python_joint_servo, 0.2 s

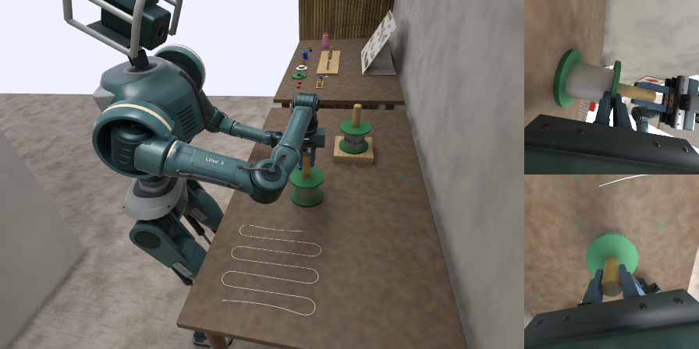R joints 69 9 -71 85 -113 102 167, 459 11 151, 0 0 -100, -99 13 0, 27. L joints 6 29 -28 91 -55 46 -9, 441 61 88, 34 -94 0, 0 1 100, 7. Torso joints 436. Base. Camera 378 -815 765, -7 78 -62, 100 1 -9
right.servo_j([1.196, 0.156, -1.246, 1.478, -1.972, 1.785, 2.922])
right.gripper.move(0.027)
left.servo_j([0.108, 0.505, -0.482, 1.586, -0.953, 0.803, -0.157])
left.gripper.move(0.007)
torso.move(0.436)
base.move(0.000, 0.000, 0.000)

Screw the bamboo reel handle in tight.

right.servo_j([1.195, 0.155, -1.244, 1.477, -1.973, 1.786, 2.930])
right.gripper.move(0.014)
left.servo_j([0.109, 0.508, -0.484, 1.585, -0.956, 0.801, -0.152])
left.gripper.move(0.001)
